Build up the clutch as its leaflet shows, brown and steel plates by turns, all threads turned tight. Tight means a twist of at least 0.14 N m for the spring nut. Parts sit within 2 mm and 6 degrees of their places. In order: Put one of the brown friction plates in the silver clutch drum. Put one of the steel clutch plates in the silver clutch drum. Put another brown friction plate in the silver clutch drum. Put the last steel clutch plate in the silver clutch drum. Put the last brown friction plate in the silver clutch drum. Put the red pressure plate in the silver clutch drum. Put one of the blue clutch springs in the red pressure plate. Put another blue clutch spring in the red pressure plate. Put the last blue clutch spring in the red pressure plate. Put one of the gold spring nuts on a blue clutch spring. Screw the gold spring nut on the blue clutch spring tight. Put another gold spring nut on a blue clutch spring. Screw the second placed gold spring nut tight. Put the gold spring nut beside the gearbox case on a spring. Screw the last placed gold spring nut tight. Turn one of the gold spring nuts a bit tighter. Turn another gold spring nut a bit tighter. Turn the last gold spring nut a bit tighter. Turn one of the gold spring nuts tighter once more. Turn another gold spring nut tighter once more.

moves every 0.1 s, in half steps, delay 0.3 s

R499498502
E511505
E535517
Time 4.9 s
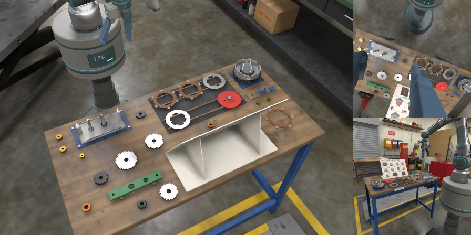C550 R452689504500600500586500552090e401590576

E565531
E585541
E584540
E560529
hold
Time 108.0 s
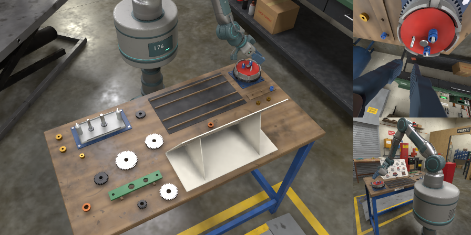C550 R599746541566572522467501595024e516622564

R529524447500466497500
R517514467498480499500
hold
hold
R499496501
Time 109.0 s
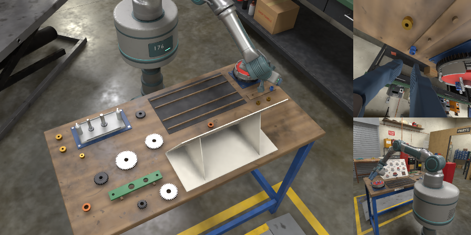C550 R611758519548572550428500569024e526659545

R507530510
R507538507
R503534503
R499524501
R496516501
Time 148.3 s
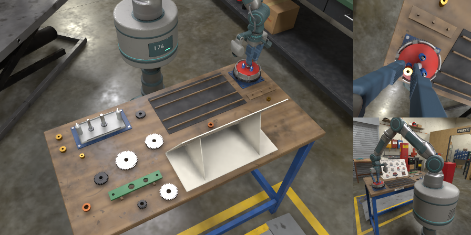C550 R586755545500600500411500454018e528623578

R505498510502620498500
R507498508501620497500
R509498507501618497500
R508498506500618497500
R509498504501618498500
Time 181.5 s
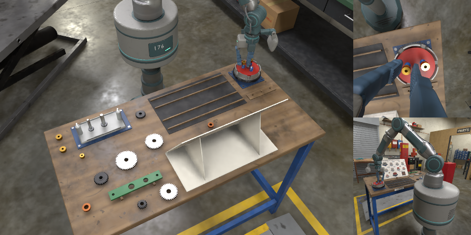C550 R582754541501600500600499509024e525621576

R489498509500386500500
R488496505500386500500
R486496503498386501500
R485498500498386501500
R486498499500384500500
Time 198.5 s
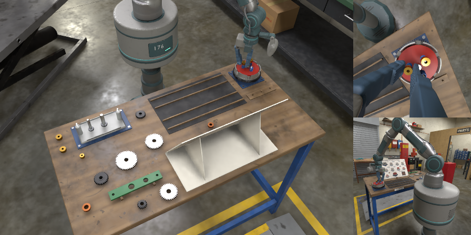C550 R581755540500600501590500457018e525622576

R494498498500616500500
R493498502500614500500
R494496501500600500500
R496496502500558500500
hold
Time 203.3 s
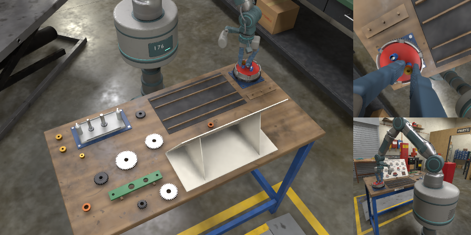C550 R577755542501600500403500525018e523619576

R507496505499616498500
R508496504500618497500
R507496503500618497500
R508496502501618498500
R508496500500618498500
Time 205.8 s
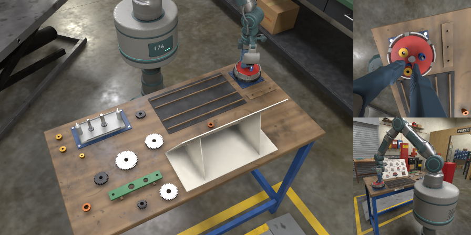C550 R579755539501600499498499400018e524621575

hold
R496498506502504502500
R496498506502508502500
R496498506500506500500
hold
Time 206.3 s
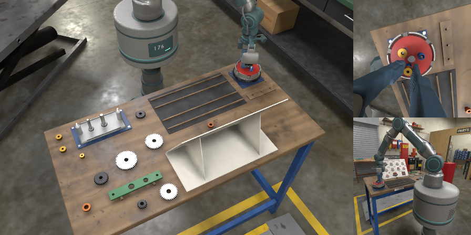C550 R579755539501600500493500400018e524620575

hold
R497498506502516500500
R495498507502532500500
R495498507502530500500
R496498507502522501500
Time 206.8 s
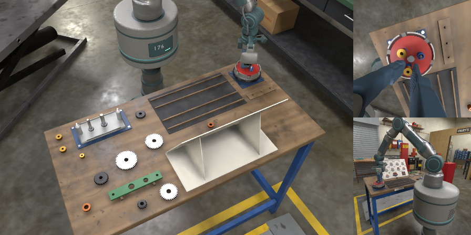C550 R579755539501600499488499401018e524620575

hold
hold
hold
R496496501500500500500
hold
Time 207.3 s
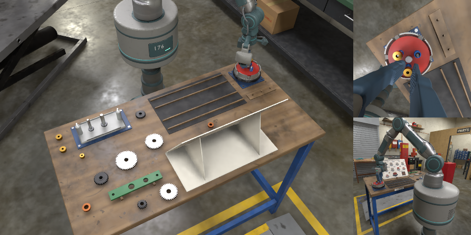C550 R579755539501600500468500405018e524620575

hold
hold
R498498501
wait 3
R496498501500500500510
R496498499500500500506
hold
R498496501
R499492503
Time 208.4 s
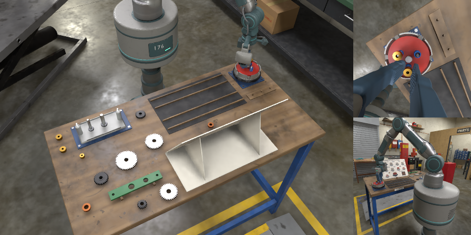C550 R579755539501600500468500405018e524621575

R497480503
R493466504
R490450501
R484446495501498502503
R468462481501496504500
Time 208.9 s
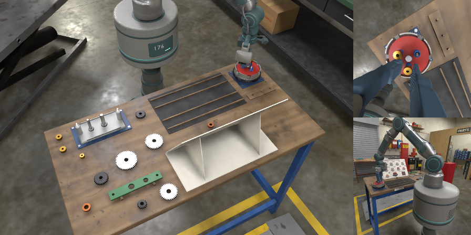C550 R579752538501600500468500405024e523620576

R451484466500496506500
R423500449499494511500
R403506439500490513500
R392508432500490515500
R389508429500490516500
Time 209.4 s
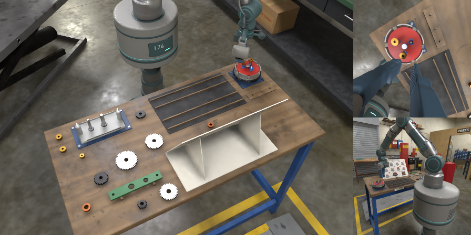C550 R571744533497600500471499404027e517614576

R389510430498490517500
R391510430498488517500
R388510430500488516500
R388510428499490516500
R390510428499490516500
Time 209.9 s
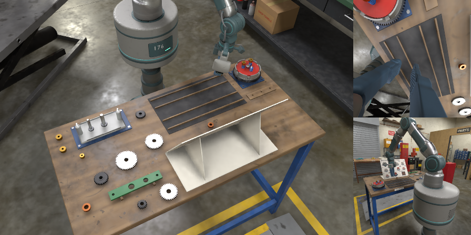C550 R542747514484599499480496402027e508615566

R391508428499488516500
R389508429498488516500
R389508430498490516500
R391510428498490516500
R392510428497488516500
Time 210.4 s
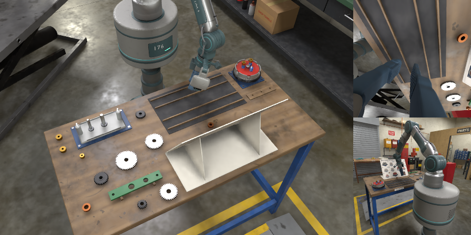C550 R513750494471596497491495401027e499619554

R391508428497488516500
R391508428499488518500
R391508428498488518500
R392508430498488516500
R394508429498488516500
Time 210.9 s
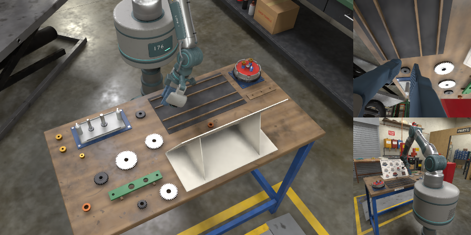C550 R483753475458591493502494400027e489625543

R393508429497490516500
R393508428497490516500
R394508429498488518500
R395508429498488518500
R395506428498488516500
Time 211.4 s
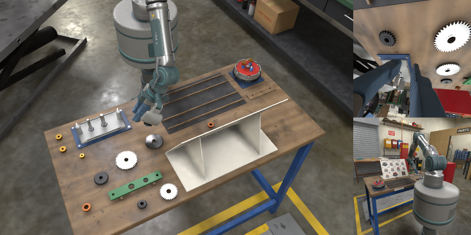C550 R454756455447584489513495401027e477636532

R394506429498488516500
R393508428497488516500
R396508429497488516500
R402506434496488516500
R422502449496490514500
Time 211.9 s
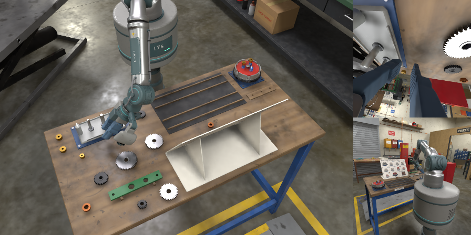C550 R425759435437576483523498403027e464651523

R448500464497492510500
R476498482
hold
hold
hold
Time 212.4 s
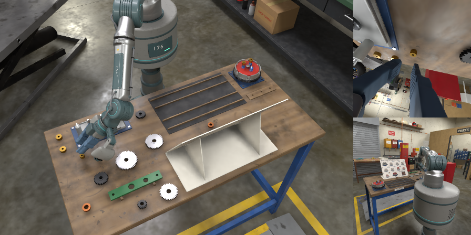C550 R404761420431569478531500405027e454668518

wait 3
R503496505
R504496506
hold
R503496503
hold
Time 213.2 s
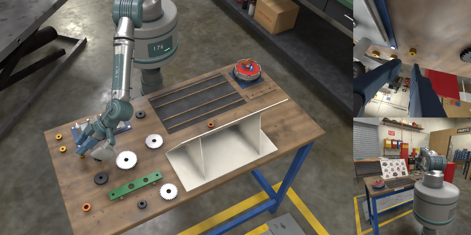C550 R404761420431568477531500405027e454669518

hold
R492510498499488502500
R486526491499476502500
R488534493500478500500
R494534498500488500500
R500526500
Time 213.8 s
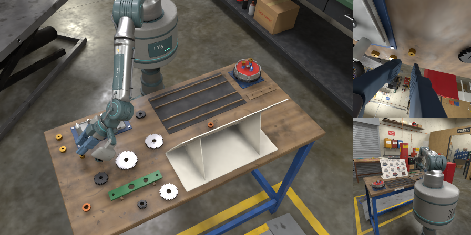C550 R404762419431568474535500406027e454669518

R502516501
hold
R500498504
R500496504
hold
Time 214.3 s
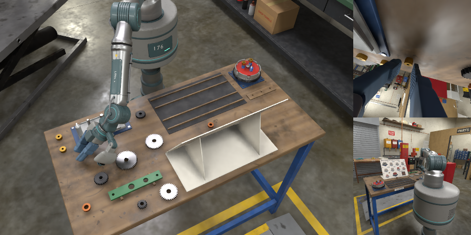C550 R402770418434568468544500410027e451672518

R501496503498500499473
hold
hold
hold
hold
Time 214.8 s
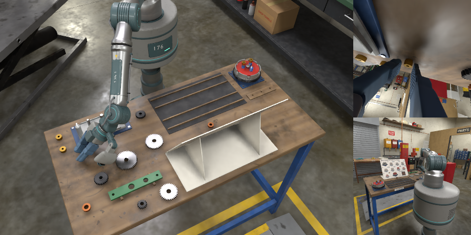C550 R402771418434568467544499410025e451672518

hold
R502468505500498500500
R509442509503498499500
R530438517507492495500
R554452527511486492500
R582462538516476488500
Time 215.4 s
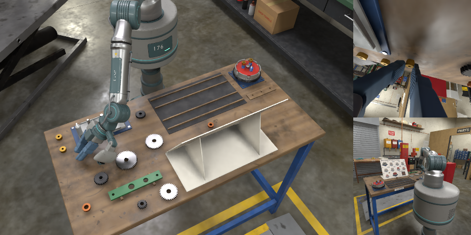C550 R403767418435568467545499411018e451670518

R604468549518470485500
R615470556519468484500
R618472557518466484500
R618472555514464485500
R617474554510464485500
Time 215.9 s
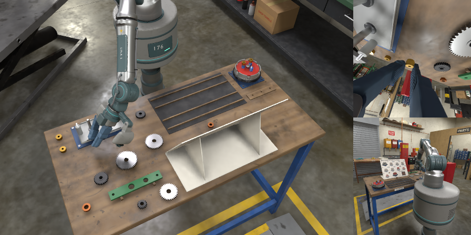C550 R423756427448577463562505422018e457648524

R618476558509466485500
R616480561507466485500
R617484562506464487500
R616486565506464487500
R615490566505464488500
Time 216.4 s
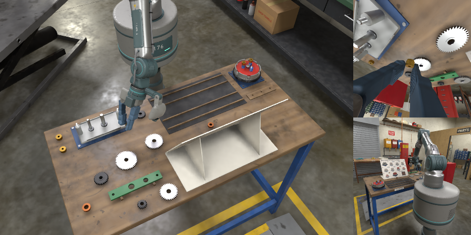C550 R454749442471586458585502447018e466628536

R616494568505464487500
R614496570504464488500
R614498571501464489500
R615500572500464492500
R614500574499464492500
